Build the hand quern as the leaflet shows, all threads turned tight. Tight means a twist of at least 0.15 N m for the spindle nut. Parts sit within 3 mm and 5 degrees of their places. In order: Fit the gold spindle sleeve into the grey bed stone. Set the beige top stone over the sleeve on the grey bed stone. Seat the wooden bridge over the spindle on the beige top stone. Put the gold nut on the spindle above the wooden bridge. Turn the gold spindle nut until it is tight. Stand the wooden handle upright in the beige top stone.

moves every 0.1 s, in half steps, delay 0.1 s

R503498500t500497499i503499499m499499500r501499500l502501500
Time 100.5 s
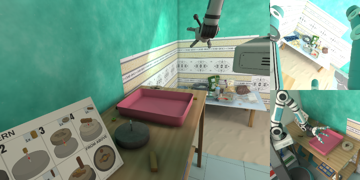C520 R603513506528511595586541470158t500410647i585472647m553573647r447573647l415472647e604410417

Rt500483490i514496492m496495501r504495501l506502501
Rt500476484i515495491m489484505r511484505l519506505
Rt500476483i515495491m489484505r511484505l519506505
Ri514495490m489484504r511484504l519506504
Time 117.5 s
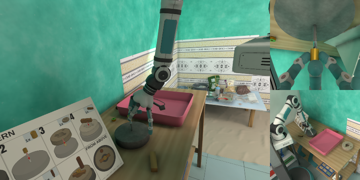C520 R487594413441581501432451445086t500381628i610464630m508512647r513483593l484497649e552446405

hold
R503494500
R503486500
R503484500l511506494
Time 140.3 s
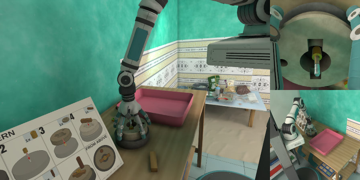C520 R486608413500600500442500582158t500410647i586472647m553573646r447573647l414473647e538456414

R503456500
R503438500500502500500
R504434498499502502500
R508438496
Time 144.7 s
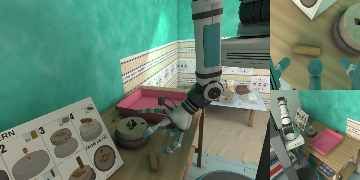C520 R515598374425566503552557563118t500382627i610464630m536550647r513483594l442481647e555455367

R519542479489510522500
R510536490495504511500
R504528498
R503520500
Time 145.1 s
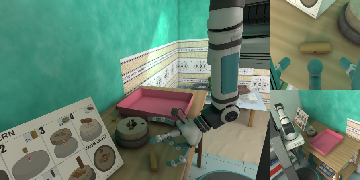C520 R518606370418557503549566557118t500382627i610464630m536550647r513483594l442481647e557470357

hold
hold
hold
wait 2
R499500502
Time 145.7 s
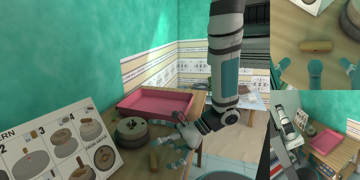C520 R518607370418557503549566557118t500382627i610464630m536550647r513483594l442481647e557471357

hold
hold
hold
R492504504
R482512505
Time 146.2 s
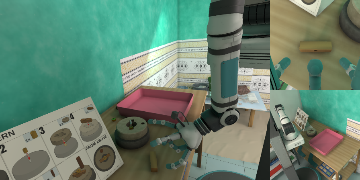C520 R517607370418557503549566557118t500382627i610464630m536550647r513483594l442481647e556471358

R473520503
R468524504500502500500
R468528504
R469526502
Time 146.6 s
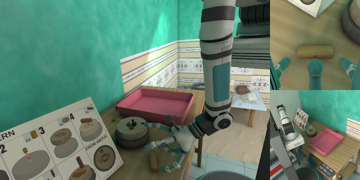C520 R512612371418557504549566557118t500382627i610464630m536550647r513483594l442481647e553475360

R479520502
R486510502
R496504502
hold
